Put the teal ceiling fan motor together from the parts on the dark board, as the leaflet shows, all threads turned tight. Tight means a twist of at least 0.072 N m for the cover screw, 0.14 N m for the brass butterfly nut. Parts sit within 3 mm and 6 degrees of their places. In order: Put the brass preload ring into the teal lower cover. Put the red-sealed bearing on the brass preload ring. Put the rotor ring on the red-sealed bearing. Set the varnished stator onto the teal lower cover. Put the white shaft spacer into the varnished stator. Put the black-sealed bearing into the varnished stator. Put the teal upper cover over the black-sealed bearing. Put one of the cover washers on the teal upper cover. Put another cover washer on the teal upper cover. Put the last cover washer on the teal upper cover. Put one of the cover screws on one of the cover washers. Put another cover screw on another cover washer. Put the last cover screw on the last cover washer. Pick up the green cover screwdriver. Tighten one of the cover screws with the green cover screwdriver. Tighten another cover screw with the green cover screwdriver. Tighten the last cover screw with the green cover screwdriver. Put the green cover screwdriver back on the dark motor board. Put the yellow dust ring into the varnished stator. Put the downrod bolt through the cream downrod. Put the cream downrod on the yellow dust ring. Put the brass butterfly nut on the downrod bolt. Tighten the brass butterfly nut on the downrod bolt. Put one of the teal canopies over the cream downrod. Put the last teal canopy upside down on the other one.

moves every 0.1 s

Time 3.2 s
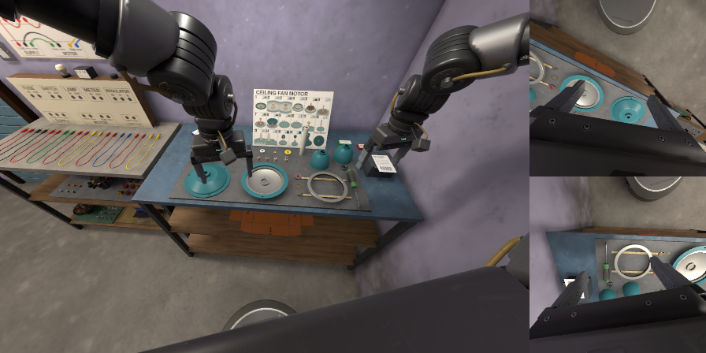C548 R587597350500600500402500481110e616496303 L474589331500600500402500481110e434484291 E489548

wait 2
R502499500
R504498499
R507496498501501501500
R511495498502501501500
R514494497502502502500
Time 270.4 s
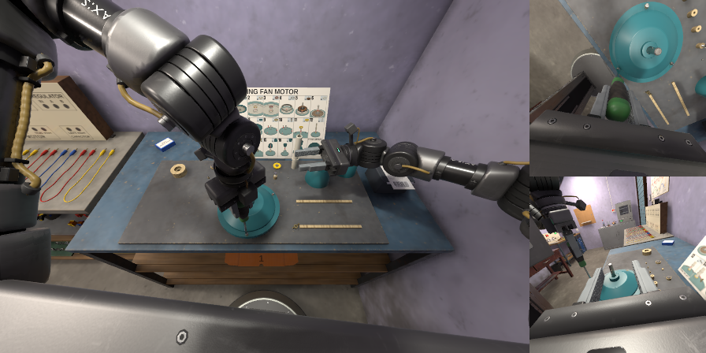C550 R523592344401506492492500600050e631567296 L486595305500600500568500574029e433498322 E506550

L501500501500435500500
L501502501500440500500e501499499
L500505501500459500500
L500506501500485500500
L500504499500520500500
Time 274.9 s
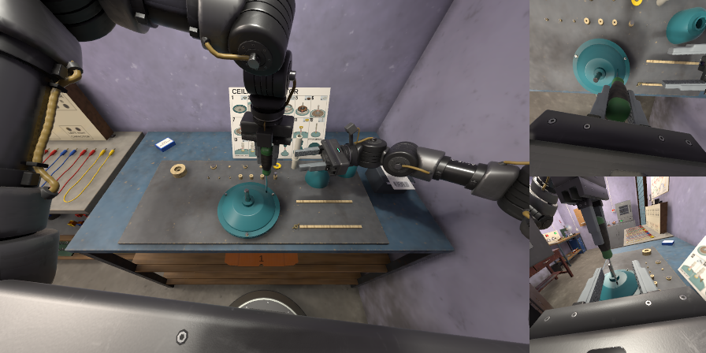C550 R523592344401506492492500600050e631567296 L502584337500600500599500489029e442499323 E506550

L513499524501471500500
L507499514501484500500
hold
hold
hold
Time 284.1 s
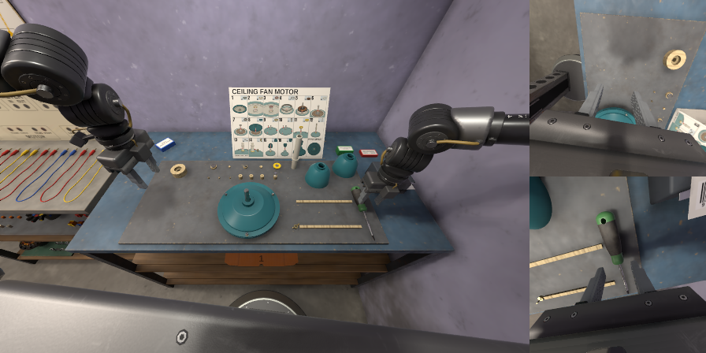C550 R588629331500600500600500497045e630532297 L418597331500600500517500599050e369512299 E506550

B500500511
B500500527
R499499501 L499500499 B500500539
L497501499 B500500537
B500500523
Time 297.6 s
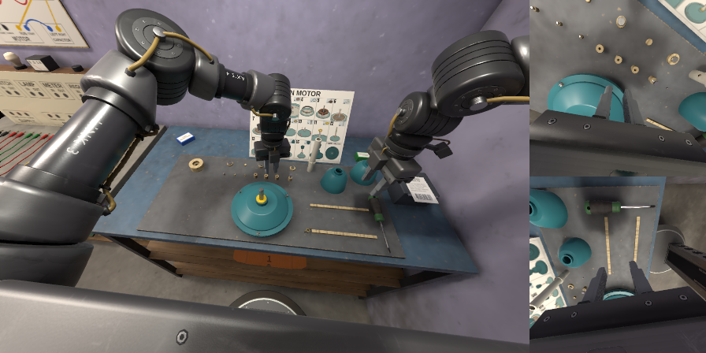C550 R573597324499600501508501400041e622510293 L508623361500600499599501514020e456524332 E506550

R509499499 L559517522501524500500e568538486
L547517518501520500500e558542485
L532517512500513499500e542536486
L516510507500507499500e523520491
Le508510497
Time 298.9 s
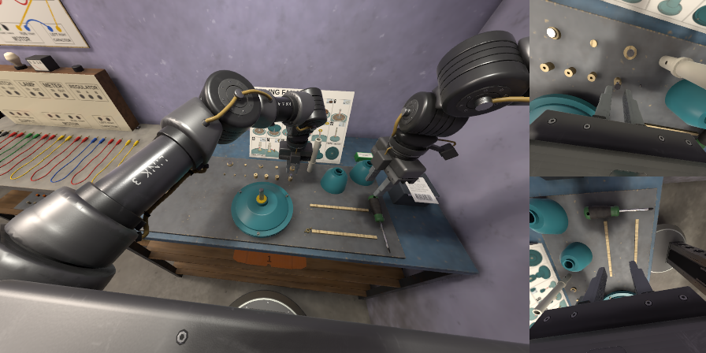C550 R574598324499600500507500400041e624510292 L526630367500600500599500489020e482541326 E506550

hold
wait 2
L500507500
L500513501501500500500
L500517501
L500514501
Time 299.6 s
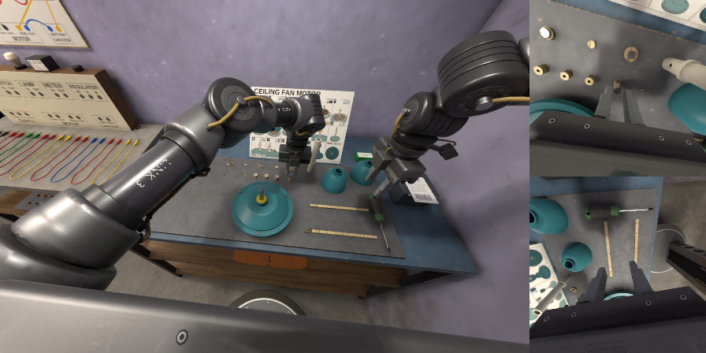C550 R574598324499600500507500400041e624510292 L526634368500600500599500489020e482544326 E506550

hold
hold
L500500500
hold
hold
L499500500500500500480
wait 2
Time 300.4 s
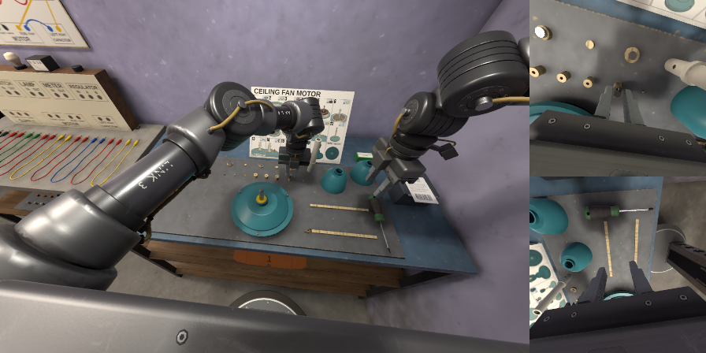C550 R574598324499600500507500400041e624510292 L526636368500600500599500489017e482546326 E506550

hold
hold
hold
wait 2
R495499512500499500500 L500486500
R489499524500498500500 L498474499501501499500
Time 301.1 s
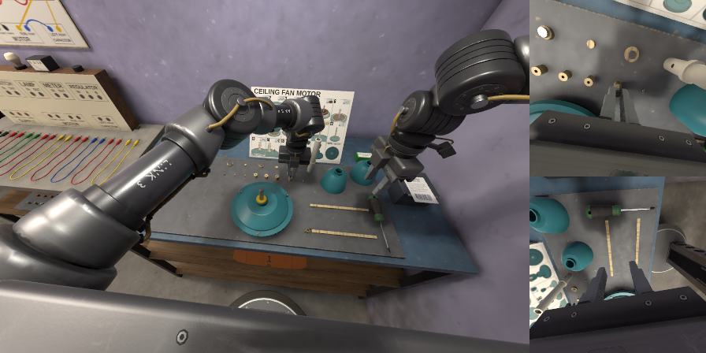C550 R574597325499600500507500400041e623510293 L526635368500600500599500489009e482545326 E506550

R484499533500497499500 L492471496504505495500
R483499535500497499500 L486476492508510489500e433476526
R483498535500497500500 L484478490511513485500e418486527
R481498538500497500500 L481481488514516482500e407504524
R480498542501496500500 L478488483517520479500e399524518
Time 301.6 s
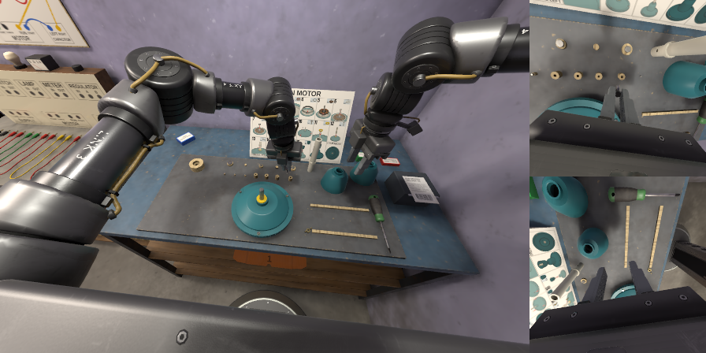C550 R565597344500600499512499401041e611510302 L519622363522596516594484469009e453536336 E506550

R479498547501496500500 L474493480519523475500e390538509
R476498553501495500500 L469495477522526471500
R473498558500495500500 L465493474524528469500
R472499559501495500500 L463492469525529468500
R474499556501495500500 L463490468525530467500
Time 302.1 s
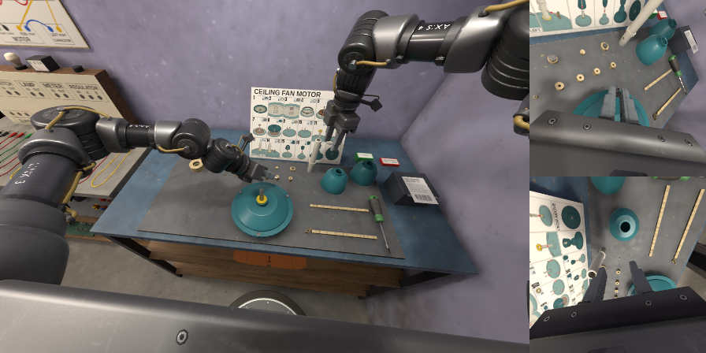C550 R554597370499600499520500402041e586513315 L504619351572565526557467425009e398558331 E506550

R480502544501496499500 L463490468525530467500
R487505531501497499500 L462490468526530467500
R494505516 L461489467527529467500
L461491467526528468500
L468499471521523474500
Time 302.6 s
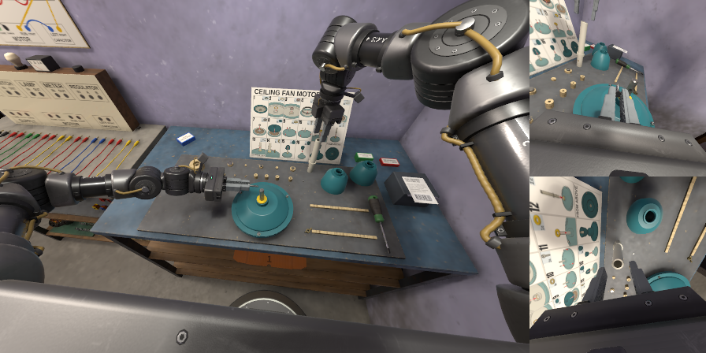C550 R549598381500600500524500403041e566520320 L485614337599512501502490401009e367577305 E506550

L477506479515517481500
L489508488507510490500
L496505495502505496500
hold
hold
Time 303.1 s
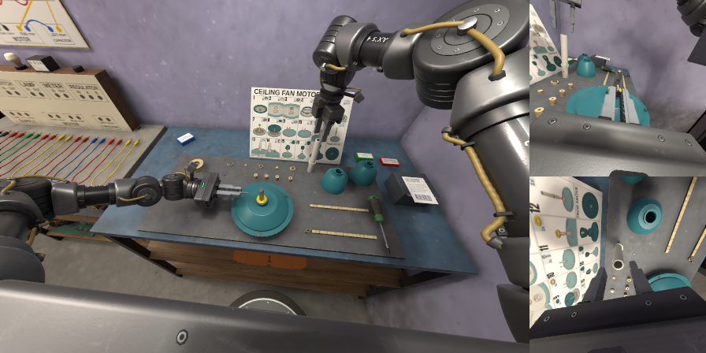C550 R549598381500600500524500403041e566520320 L481616333599500489489500401009e366581302 E506550

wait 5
L501499500
hold
hold
L501500500
hold
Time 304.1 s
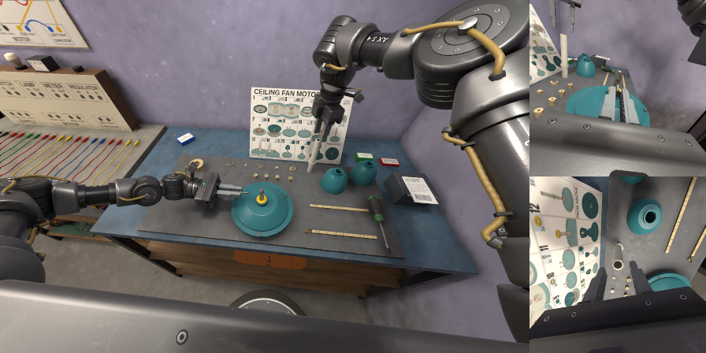C550 R549598381500600500524500403041e567520320 L481616333599500489489500401009e367581302 E506550

hold
R501509500
R502518500
R502526500
R501527500
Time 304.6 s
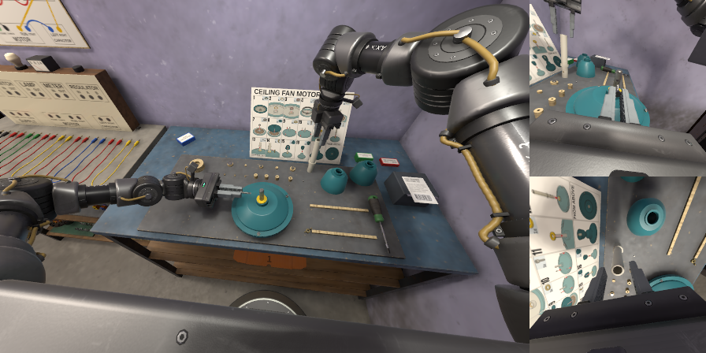C550 R549604381500600500524500403041e568523321 L481616333599500489489500401009e367582302 E506550

R499526500500500501500
R499523500
R500515500
hold
hold
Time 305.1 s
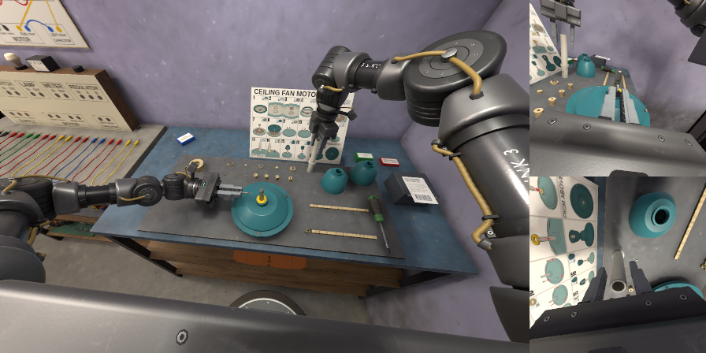C550 R549613381499600500524500403041e570529322 L481616333599500489489500401009e367582302 E506550

hold
R500500500500500500469
R500500500
hold
hold
hold
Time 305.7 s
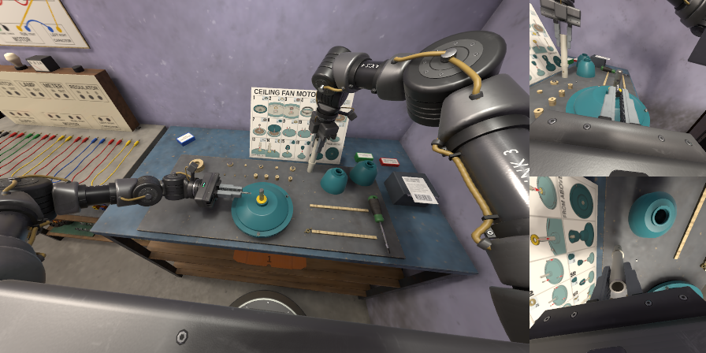C550 R549613381499600500524500403023e570529322 L481616333599500489489500401009e367582302 E506550

hold
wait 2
R500486500
R499471498
R491456491e497468490
R480452481e498462486
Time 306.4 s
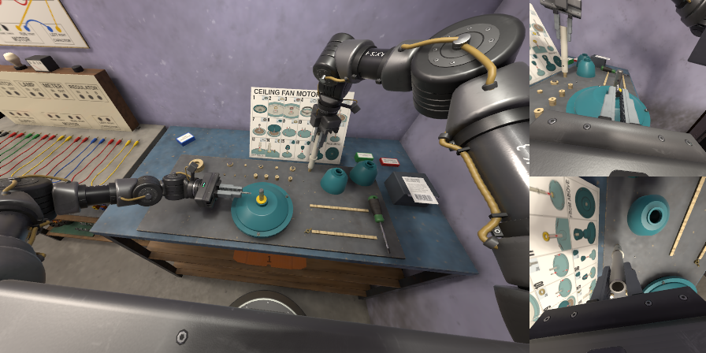C550 R549606380499600500524500403023e569523320 L481616333599500489489500401009e367582302 E506550

R467458469 Le500498502
R459468461
R454476456e499471487
R454478455e493473487
R452477455e487474486
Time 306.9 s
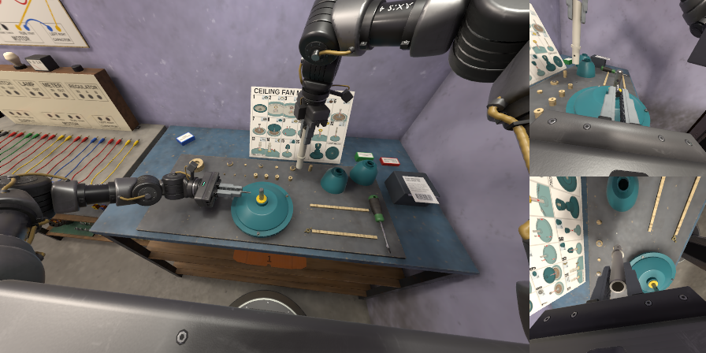C550 R529588362500600501524501403023e569506314 L481615333599500489489500401009e367580303 E506550

R451477454e483474485
R452477455e480476486
R453477455e478480487
R453478456e476484488
R454480457
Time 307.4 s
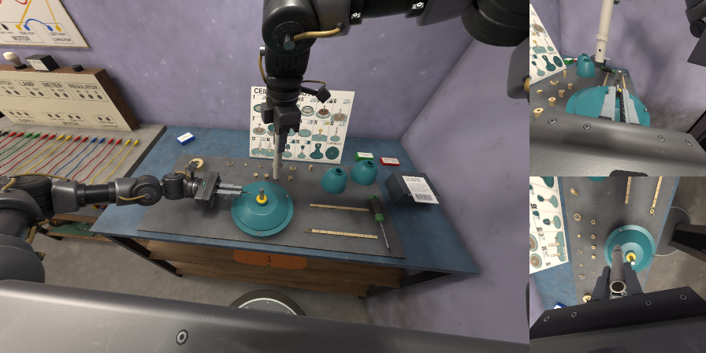C550 R509578343500600501524501403023e560496308 L481615333599500489489500401009e367580303 E506550

R463488464
R474498475
R487502487
R495501496
hold
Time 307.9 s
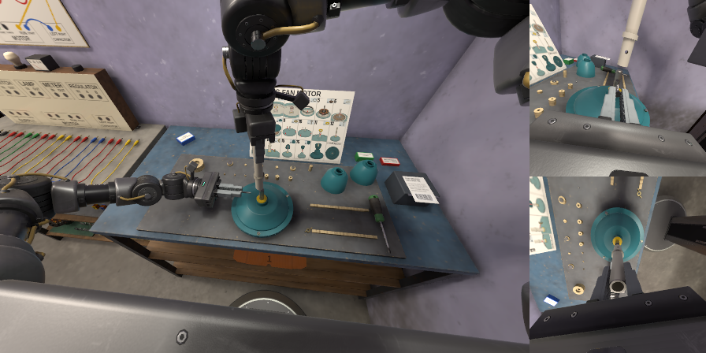C550 R495575330500600500524500403023e553494306 L481615333599500489489500401009e367580303 E506550

hold
R500499499
hold
hold
hold
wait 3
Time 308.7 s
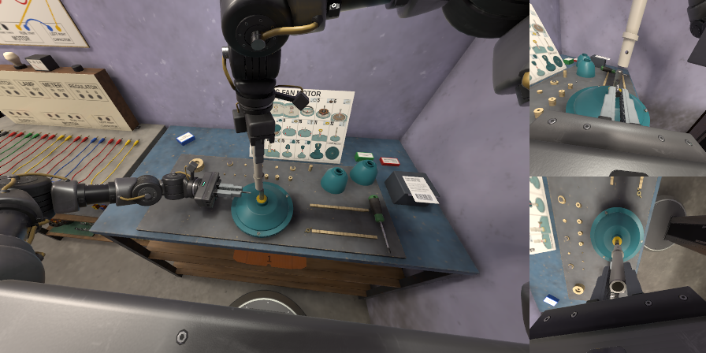C550 R495575330499600500524500403023e553494306 L481615333599500489489500401009e367580303 E506550

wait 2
R504504501
R507509502499500501500
R506512502
R504510501
R501506500
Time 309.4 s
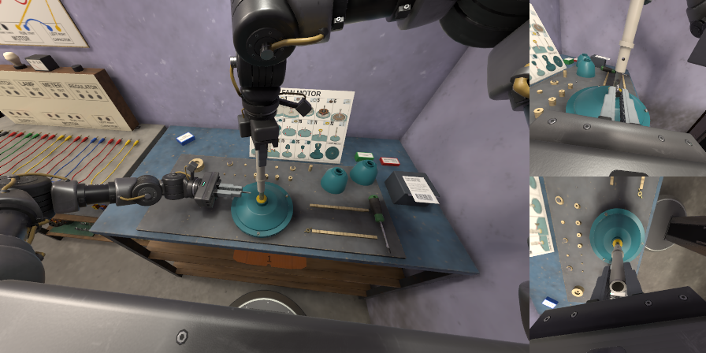C550 R497579331498600499524500403023e555497308 L481615333599500489489500401009e367580302 E506550

hold
hold
hold
hold
R500508500
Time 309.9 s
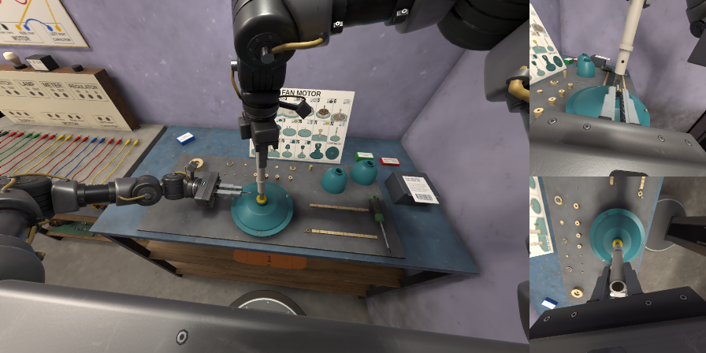C550 R497580331499600499524500403023e555498308 L481615333599500489489500401009e367580303 E506550

R500518499
R500524499
R501522500
R500517500
R500512499
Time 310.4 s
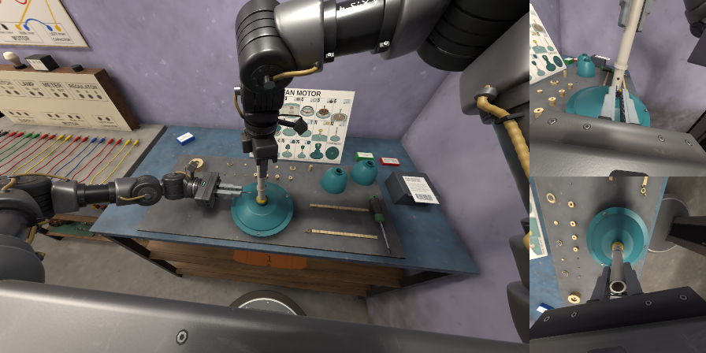C550 R497590331499600499524499403023e555504312 L481615333599500489489500401009e367580303 E506550

R500506499
hold
hold
hold
R500501500500500500517
hold
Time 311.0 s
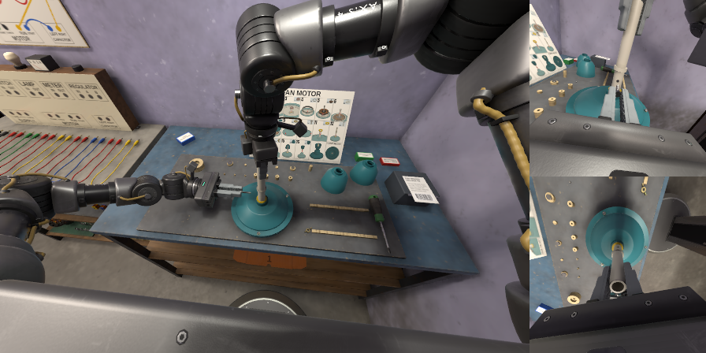C550 R497591331498600499524500403028e555505313 L481615333599500489489500401009e367580303 E506550

hold
hold
hold
hold
R501488500e500490494
R502478500500499500500
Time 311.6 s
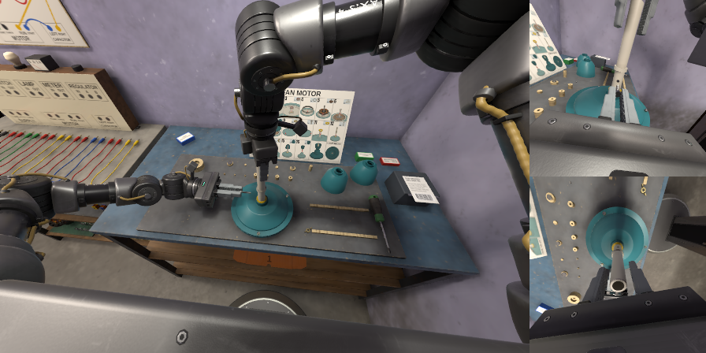C550 R497589331499600499524500403040e555504312 L481615333599500489489500401009e367580302 E506550

R512479501500498500500
R524493502500497500500
R536514505500496500500
R541533506500496500500
R542545503500495499500
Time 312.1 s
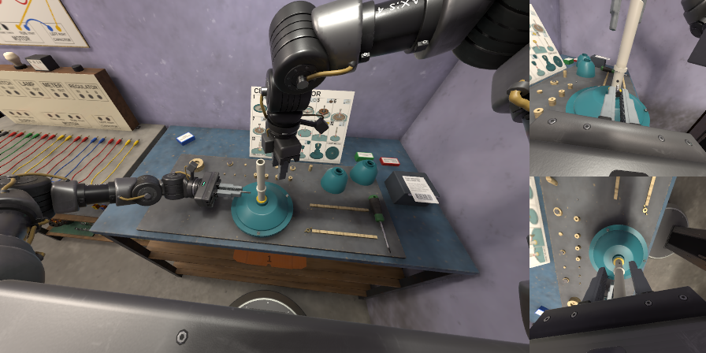C550 R511593333499600499529500404040e566503312 L481615333599500489489500401009e367580303 E506550

R540548497500495499500e532524511
R537548489500494500500
R534548482500495500500
R529547475501495500500
R525547469501495499500
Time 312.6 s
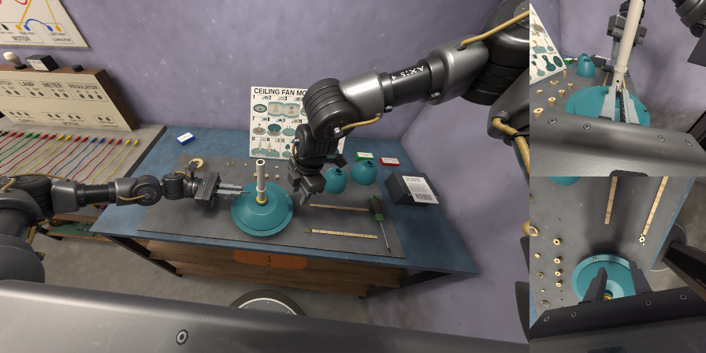C550 R527617325499600500538500407040e580517317 L481615333599500489489500401009e367580303 E506550

R522546464500495499500e512529508
R519543464500495499500e509529508
R515537471500496500500e505527506
R510529481
R505517491500499500500
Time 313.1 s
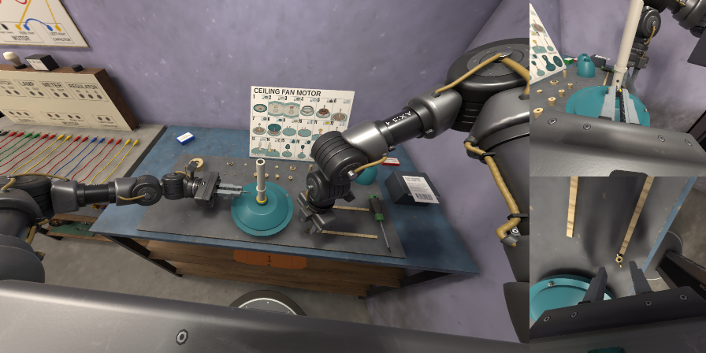C550 R535634312500600500544500410040e585530321 L481615333599500489489500401009e367580303 E506550

hold
hold
hold
hold
hold
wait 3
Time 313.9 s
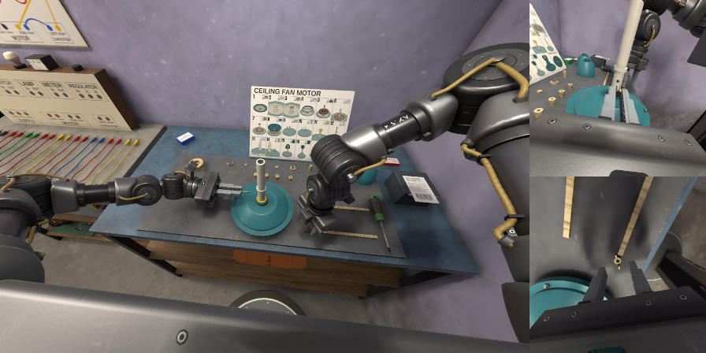C550 R535635312500600500544500410040e585531321 L481615333599500489489500401009e367580303 E506550

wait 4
R500508500500498500479
R500516500500496500500
R500520500
R500517500
R501511500
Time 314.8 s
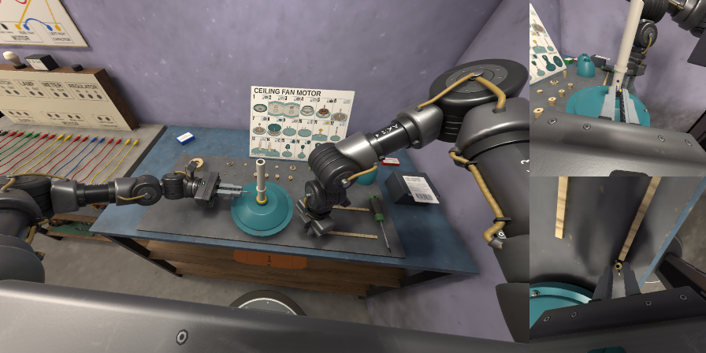C550 R535641312500600500547500412019e584537322 L481615333599500489489500401009e367580303 E506550

hold
R500500499
hold
hold
R500500500500500500481
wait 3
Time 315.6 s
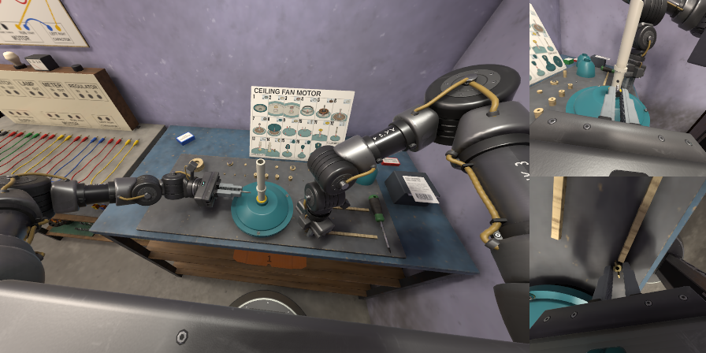C550 R535643312500600500547500412019e584538322 L481615333599500489489500401009e367580303 E506550

hold
hold
hold
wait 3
R500489503502496502500
R499480506504491504500
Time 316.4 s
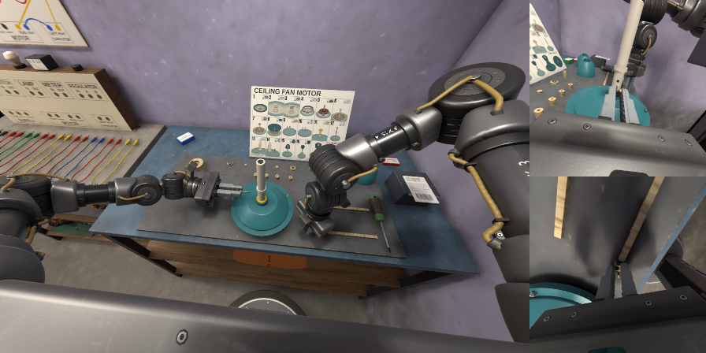C550 R535640312498600502550502413012e585538322 L481615333599500489489500401009e367580303 E506550

R497479514510479510500
R495485520514468516500
R494489525518462520500e567516478
R495490526519460522500e574525470
R493489525521460521500e571530465
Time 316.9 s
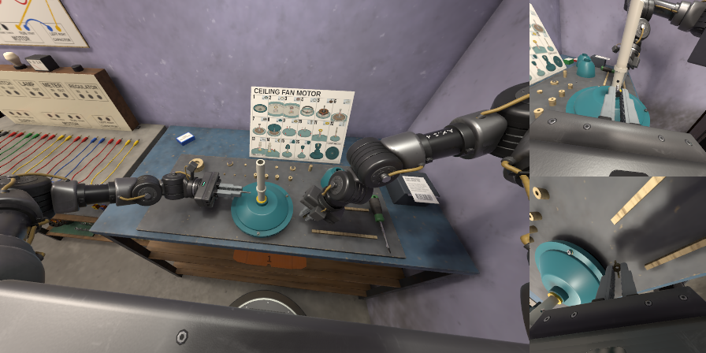C550 R532634322466592516581538456012e607540314 L481615333599500489489500401009e367581303 E506550

R491488523523460521500e561535464
R489487519525462520500
R487486517528464519500
R485486514532467519500
R482486510535470519500
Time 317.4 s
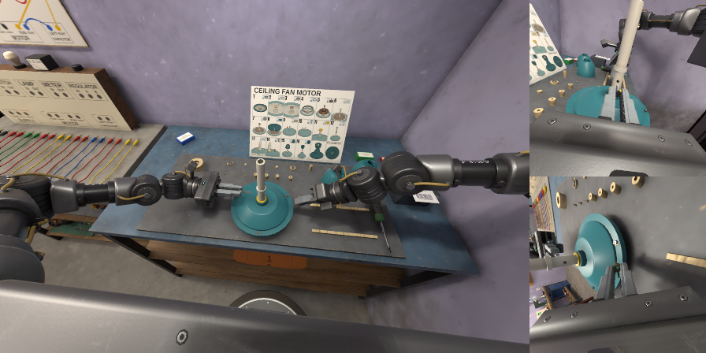C550 R526627331429567520570565530012e630555299 L481615333599500489489500401009e366580303 E506550

R479486507538473519500e513535482
R477485503540476518500
R475485500542479518500
R474485498542482519500
R474485496543483520500
